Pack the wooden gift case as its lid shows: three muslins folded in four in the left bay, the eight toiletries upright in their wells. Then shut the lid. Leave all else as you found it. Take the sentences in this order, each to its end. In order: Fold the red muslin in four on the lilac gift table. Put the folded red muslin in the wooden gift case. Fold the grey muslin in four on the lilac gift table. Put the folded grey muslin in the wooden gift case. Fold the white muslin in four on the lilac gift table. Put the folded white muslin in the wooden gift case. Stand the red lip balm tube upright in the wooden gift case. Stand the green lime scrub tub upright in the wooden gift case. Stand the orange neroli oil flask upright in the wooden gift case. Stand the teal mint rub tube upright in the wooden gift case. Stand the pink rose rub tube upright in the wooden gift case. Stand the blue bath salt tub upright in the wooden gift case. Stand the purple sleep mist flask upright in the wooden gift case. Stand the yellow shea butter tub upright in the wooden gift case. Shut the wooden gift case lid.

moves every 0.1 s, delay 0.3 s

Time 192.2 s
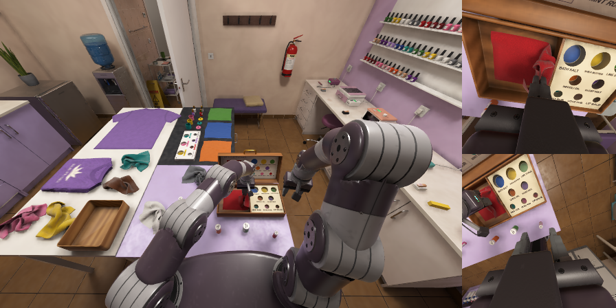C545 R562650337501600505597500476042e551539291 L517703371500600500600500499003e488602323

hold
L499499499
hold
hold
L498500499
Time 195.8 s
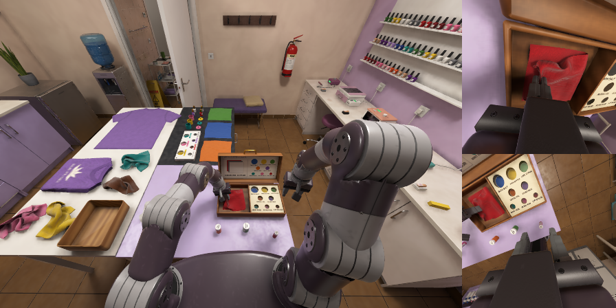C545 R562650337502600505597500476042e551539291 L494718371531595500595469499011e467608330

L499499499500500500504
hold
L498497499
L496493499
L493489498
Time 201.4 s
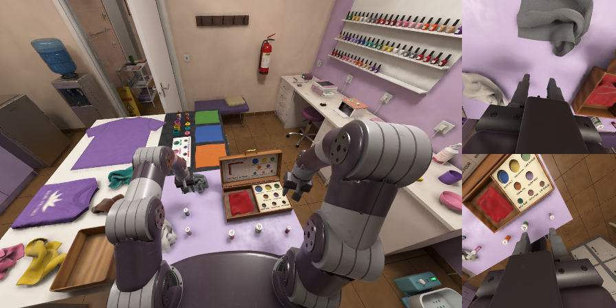C545 R562650337502600505597500476042e551539291 L434697372503600501598497521038e440587327

L480521521501498501500
L486516517
L491510511
L496504505501500501500
hold
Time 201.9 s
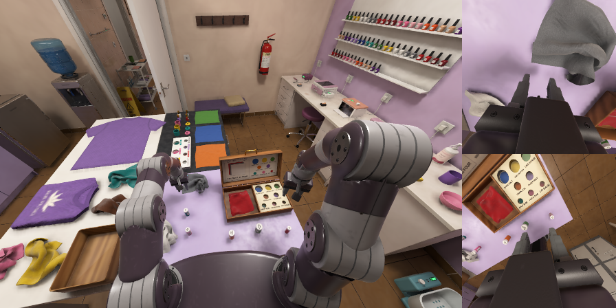C545 R562650337502600505597500476042e552539290 L423709383501600501597499524038e434605331

hold
hold
hold
hold
hold
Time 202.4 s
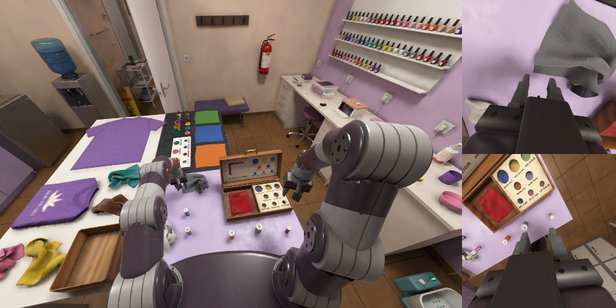C545 R562650337502600505597500476042e551539290 L422710385500600502597500524038e433607332

L501499499
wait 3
L500500499
L500503499
L500504499
L499504499
L499504499
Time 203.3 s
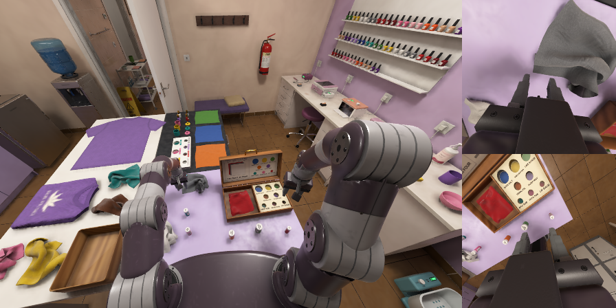C545 R562650337502600505597500476042e551539291 L422711385500600502597500524038e434608332

L500505499
L500505499
L499504499
L499504498499500500500
L500505498
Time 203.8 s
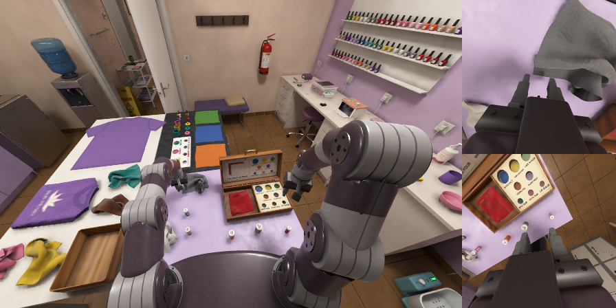C545 R562650337502600505597500476042e551539291 L422714385500600502597500524038e433611332

L500505499
L500505499
L500505498
L499504498
L499504499
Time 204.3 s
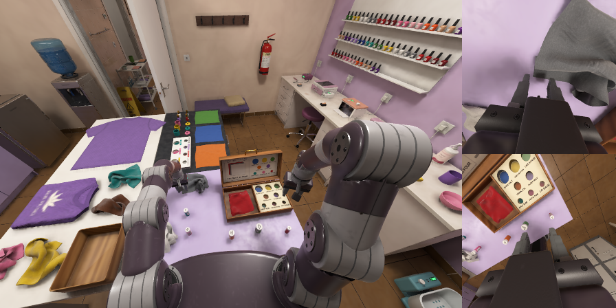C545 R562650337502600505597500476042e551539290 L421717384500600501597500524038e433615332

L500504499
L500505499
L500504499
L500504499
L500504498
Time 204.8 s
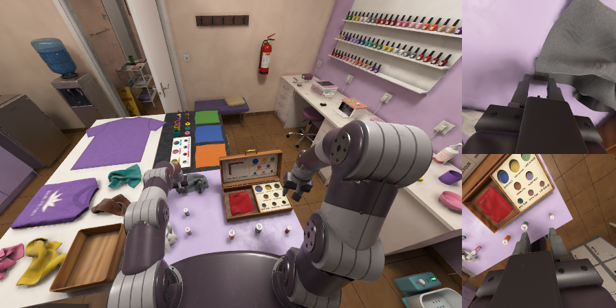C545 R562650337502600505597500476042e551539291 L421720384500600501597500524038e433618332

L499503498
hold
L500499500
L501499499499500500500
L501499499
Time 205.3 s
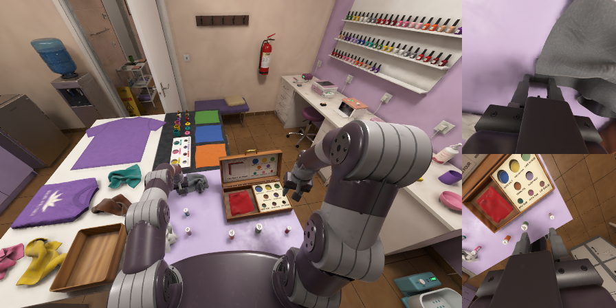C545 R562650337502600505597500476042e551539291 L421722384500600501597500524038e433619332

hold
hold
L500500499
L500501499
L500501499
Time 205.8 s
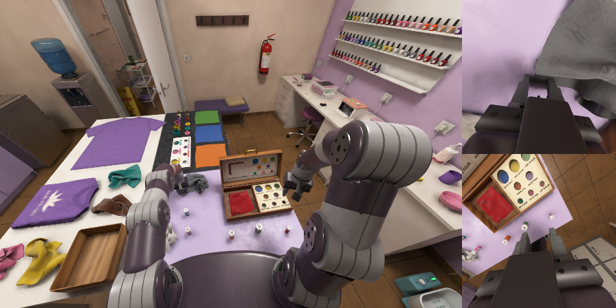C545 R562650337502600505597500476042e551539291 L421722384500600500597500524038e433620332

L500501499
L501502499
L502502499500500500496
L503502500
L503502499500500501494
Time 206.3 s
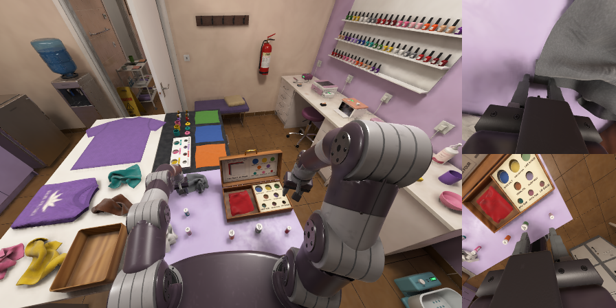C545 R562650337502600505597500476042e551539291 L421723384500600500597500524038e433621332

L503502499
L503502499500500500492
L503502499
L503502498499500500495
L504502498
